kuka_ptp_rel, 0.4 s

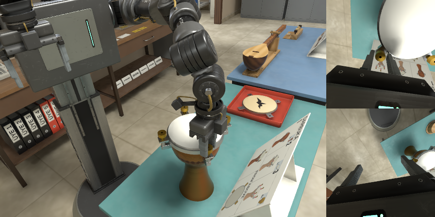R joints 136 25 -94 129 -73 42 -161, 360 -143 545, 0 0 -100, 0 100 0, 110. L joints 99 2 -118 48 -75 25 151, 664 143 310, 0 1 -100, -25 97 0, 35. Torso joints 801. Base. Camera 989 -205 780, -69 45 -57, 60 79 -10

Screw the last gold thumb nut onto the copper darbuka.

L: PTP_REL {A1 -0.07, A2 -0.11, A3 -0.11, A4 -0.15, A5 0.03, A6 0.07, A7 -0.28}
L: GRIP(20.9)
